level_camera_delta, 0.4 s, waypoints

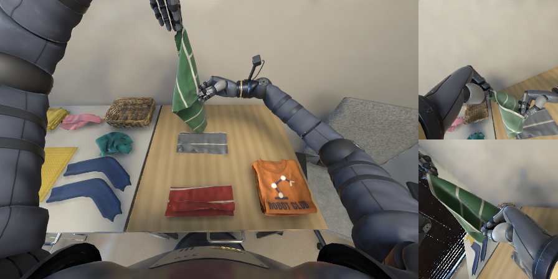R -34 304 447, -84 11 -53, -53 0 85, 0, tips 14 44 125, 23 48 125, 4 51 126, -12 47 122, -28 49 109. L -80 115 474, 12 97 19, 10 18 -98, 0, tips 14 -42 125, 17 -52 126, 3 -48 124, -13 -47 122, -27 -49 110. Base. Head 0 52. Camera 1407, 0 79 61, 100 0 0

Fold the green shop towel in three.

Rt504521491i497490496m500494497r500500500l500500500 L500500500500501500500t504478491i502515494m501504498r500500500l500500500 B501500500 E499500
